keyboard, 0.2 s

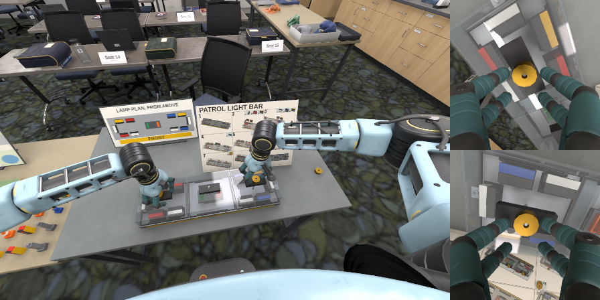R 113 567 313, 0 100 0, -93 0 -38, 36, tips 18 -26 131, 19 26 131, -19 26 131, -19 -26 131. L -220 565 232, 0 100 0, 31 0 95, 36, tips 19 26 131, 19 -26 131, -19 -26 131, -19 26 131. Base. Camera 1531, 0 79 61, 100 0 0

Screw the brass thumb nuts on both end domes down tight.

R> a6 r1 s6 q24 x1 L> a1 w8 q24 x1
